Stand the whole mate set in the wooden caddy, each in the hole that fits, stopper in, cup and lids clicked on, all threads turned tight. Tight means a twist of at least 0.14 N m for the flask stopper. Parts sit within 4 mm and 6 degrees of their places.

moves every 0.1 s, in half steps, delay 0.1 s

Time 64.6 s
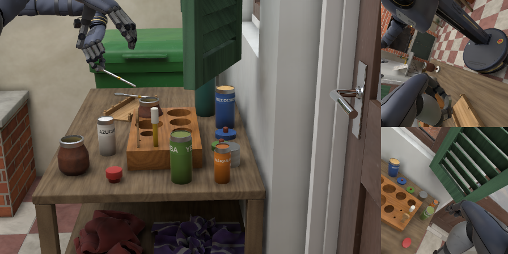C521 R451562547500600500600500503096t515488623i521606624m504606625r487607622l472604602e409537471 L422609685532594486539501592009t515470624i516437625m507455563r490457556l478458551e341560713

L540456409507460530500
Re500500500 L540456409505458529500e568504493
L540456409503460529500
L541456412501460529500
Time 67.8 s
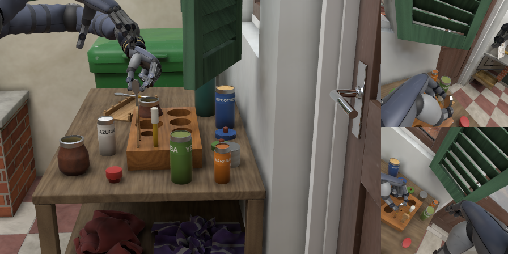C521 R451562547500600500600500503096t515488623i521606624m504606625r487607622l472604602e408537471 L464598581473563427407501535009t516470625i515438625m507455562r490457556l478458551e402569687

L500510500
L500510500
L500510500
L500512500
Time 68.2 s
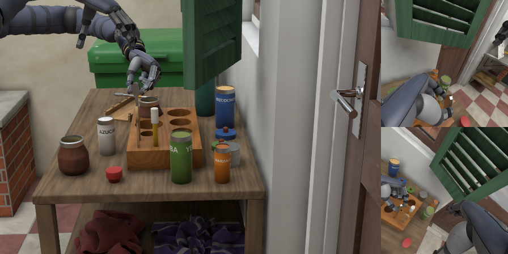C521 R451562547500600500600500503096t515488623i521606624m504606625r487607622l472604602e408537471 L464600581473562427407502536009t516470625i515438625m507455562r490457556l478458551e402570687

hold
hold
hold
L500506502
L499514504498500500500
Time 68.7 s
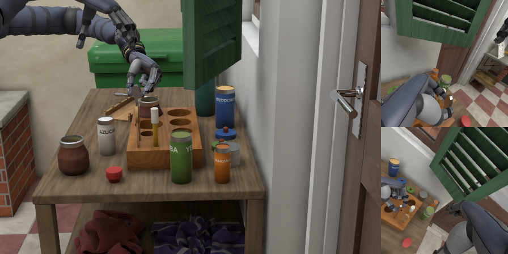C521 R451562547500600500600500503096t515488623i521606624m504606625r487607622l472604602e408537471 L464601581473562427407502536009t516470625i515438625m507455562r490457556l478458551e402571687

L499520504496500501500
L499522504
L499520504498500500500
L499520504496500499500t500489497
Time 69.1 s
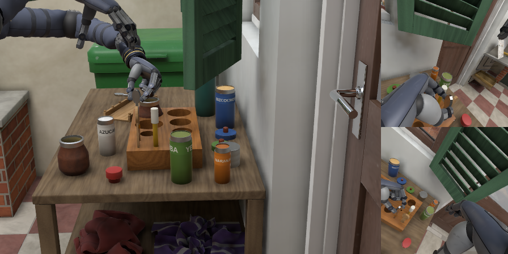C521 R451562547500600500600500503096t515488623i521606624m504606625r487607622l472604602e408537471 L464605582473561425407502536009t516470625i515438625m507455562r490457556l478458551e401574687

L499520504
L499518504498500502500
L500508502
hold
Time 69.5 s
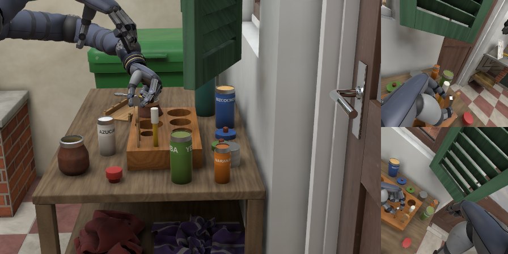C521 R451562547500600500600500503096t515488623i521606624m504606625r487607622l472604602e408537471 L464609583473559424407502536009t515470624i515438625m507455562r490457556l478458551e400578687

L500500500
L500500500
Lt500492498i501507498
L500498500t500497499i500502499
L500496500t500501500i500499500
Lt500502500i500498500
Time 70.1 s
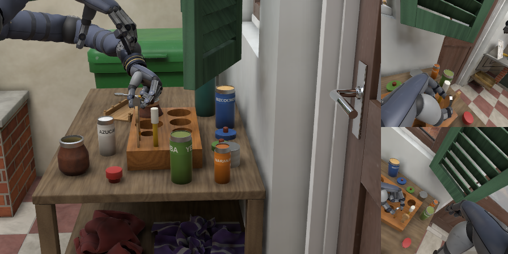C521 R451562547500600500600500503096t515488623i521606624m504606625r487607622l472604602e408537471 L464610583472559424407502536010t515470624i515436625m507455562r490457556l478458551e400578687

Lt500504500i500497500
Lt500504500i500496500
Lt500509500i500491500m500501505r500502504l501502502
Lr500501503l501503503
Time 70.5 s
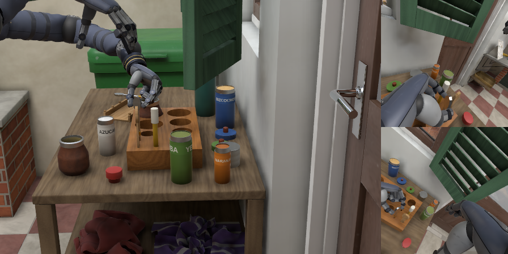C521 R451562547500600500600500503096t515488623i521606624m504606625r487607622l472604602e408537471 L464610583472559424407502536015t515474624i515433625m507455562r490457556l478458551e400578687

Lm499500506r500502507l500501504
Lm499500506r500500504l500501503
Lm499500506r500500503
L500500502t501503500i500497500m500501505r500500502l501500502
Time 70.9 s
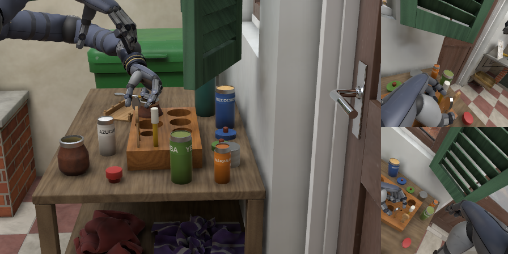C521 R451562547500600500600500503096t515488623i521606624m504606625r487607622l472604602e408537471 L464610583472559424407502536026t514481624i515426625m506455569r490459562l478460555e400578687

L504494513m500500502r500500502l501500502e497492506
L508486524m500500501r500500502
L509476532500502498500t500501500m500500501r500500502l500500502
L506472539505506497500
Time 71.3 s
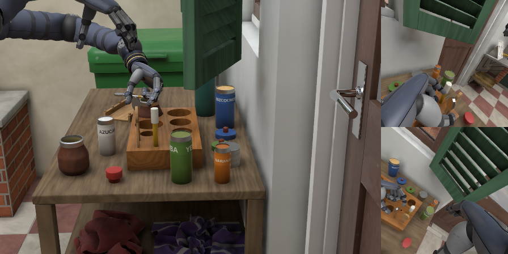C521 R451562547500600500600500503096t515488623i521606624m504606625r487607622l472604602e408537471 L464608586473559424407502536029t515484624i515423625m506456574r490459564l479461558e399577688

L497476552511514494500r500501501l500500502
L488484569520522491500
L479498588527530486500
L473512601530538481500e471486526
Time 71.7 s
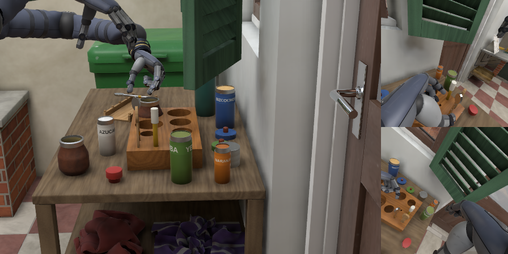C521 R451562547500600500600500503096t515488623i521606624m504606625r487607622l472604602e408537471 L464604598468567432411503545030t515484624i515423625m506456574r490459566l478461560e396575692

L470522608530542477500e471484526
L469522612531544473500e469486525
L467526614531544471500e461490528
L467526614527544470500e459490528
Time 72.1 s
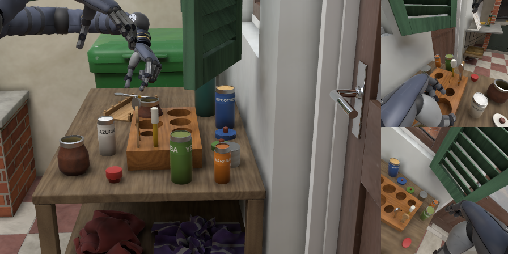C521 R451562547500600500600500503096t515488623i521606624m504606625r487607622l472604602e408537471 L457608622466585460429504570030t515484624i515423625m506456574r490460566l478461560e389572698

L465528614524544467500e453494529
L464528616522544465500e446494530
L464528616520542463500e438492530
L462530615516542462500e432490529
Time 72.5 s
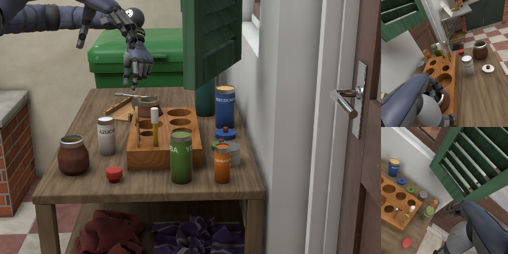C521 R451562547500600500600500503096t515488623i521606624m504606625r487607622l472604602e408537471 L450614648480597486456504590030t515484624i515423625m506456574r490460566l478461560e378570705

L462530615513542462500
L464532618511542461500
L464532620507542461500
L462534619503542460500
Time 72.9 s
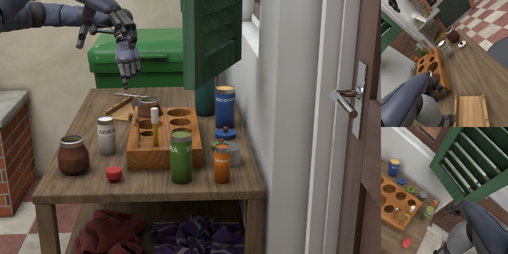C521 R451562547500600500600500503096t515488623i521606624m504606625r487607622l472604602e408537471 L443621675508600499487502599030t515484624i515423625m506456574r490460566l478461560e363568711

L464534620501542460500
L466534616498540461500
L470534605496536465500
L475534589495532471500
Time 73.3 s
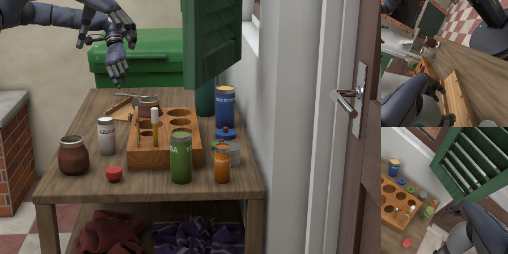C521 R451562547500600500600500503096t515488623i521606624m504606625r487607622l472604602e408537471 L436628701536593492519502598030t515484624i515423625m506456574r490460566l478461560e353567713

L484534560495522479500
L490530533498512488500
L496518513
hold
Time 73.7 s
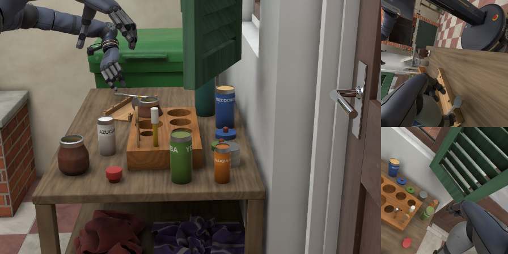C521 R451562548500600500600500503096t515488623i521606624m504606625r487607622l472604602e408537471 L432635715549585481535501594030t515484624i515423625m506456574r490460566l478461560e355570712

hold
hold
L500508498t500496500i500504500
L500516498500502500500t500495500i500505500
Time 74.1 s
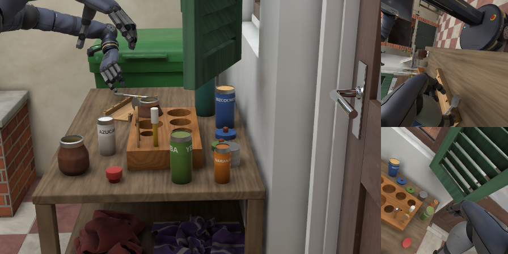C521 R451562547500600500600500503096t515488623i521606624m504606625r487607622l472604602e408537471 L432636715549585481536500593030t515484624i515423625m506456574r490460566l478461560e355570712

L500520498t500495500i500505500
L500522498t500495500i500505500
L500520498t500496500i500505500
L500516500t500496500i500505500
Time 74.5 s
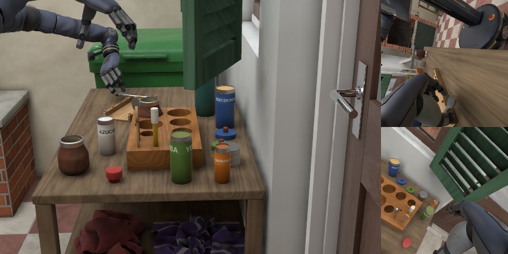C521 R451562547500600500600500503096t515488623i521606624m504606625r487607622l472604602e408537471 L432640715549585481536500593022t515479625i515428625m506456574r490460566l478461560e357572711

L500510500t500496500i500505500
Lt500495500i500505500
Lt500495500i500505500
Lt500495500i500505500
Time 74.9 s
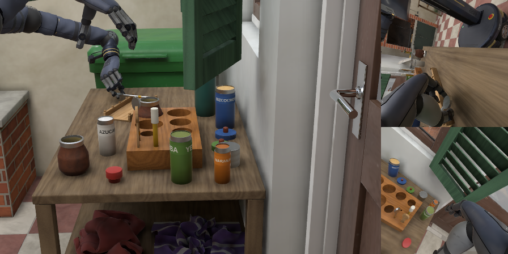C521 R451562547500600500600500503096t515488623i521606624m504606625r487607622l472604602e408537471 L432642715549585481536500593014t515474625i515434626m506456574r490460566l478461560e357573711

Lt499495500i500506500
Lt500493498i501508498m500500499r500500499l501500499
Lt501485495i502515494m500500497r500500497l501500497
Lt503478492i504521491
